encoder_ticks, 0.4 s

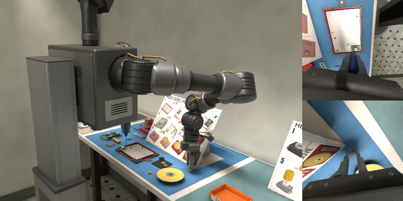R joints 83 31 -117 116 -64 -19 27, 402 -219 38, 0 0 -100, -57 -82 0, 24. L joints 96 15 -122 137 -65 -18 -85, 326 155 116, 0 0 -100, -92 38 0, 19. Torso joints 799. Base. Camera -483 -906 622, 66 71 -25, 73 -68 1
2988,2399,712,3373,1321,1832,2357,24,3136,2214,664,3609,1312,1848,1078,19,799,0,0,2048

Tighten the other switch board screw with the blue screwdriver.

2991,2399,713,3376,1319,1833,2360,24,3147,2210,651,3613,1329,1843,1716,0,797,0,0,2048
